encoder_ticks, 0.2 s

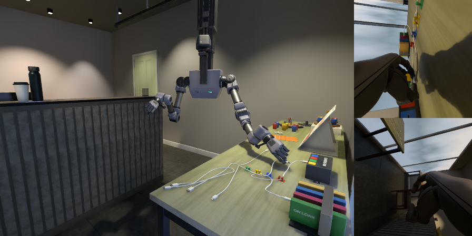R joints 5 10 131 0 -74 -37, 509 -346 1029, 46 -50 -73, 84 51 18, 16, tips 15 25 108, 23 68 109, 5 44 74, -11 40 66, -27 38 59. L joints 33 20 37 -43 -20 11, 659 586 847, 18 74 -65, -98 12 -14, 4, tips 15 -32 108, 22 -57 110, 5 -45 63, -12 -43 56, -28 -41 51. Torso joints 470. Base. Camera 1714 360 1239, -92 -35 -16, -36 93 0
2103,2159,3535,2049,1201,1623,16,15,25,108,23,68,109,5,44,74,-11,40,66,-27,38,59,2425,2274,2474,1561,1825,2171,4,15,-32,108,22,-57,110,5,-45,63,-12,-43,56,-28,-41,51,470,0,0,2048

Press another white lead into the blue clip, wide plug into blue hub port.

2103,2159,3535,2049,1200,1623,15,15,25,108,23,68,110,5,43,75,-11,40,66,-27,38,60,2424,2274,2475,1563,1825,2169,0,17,-42,104,21,-47,104,5,-45,63,-12,-43,56,-28,-41,51,470,0,0,2048
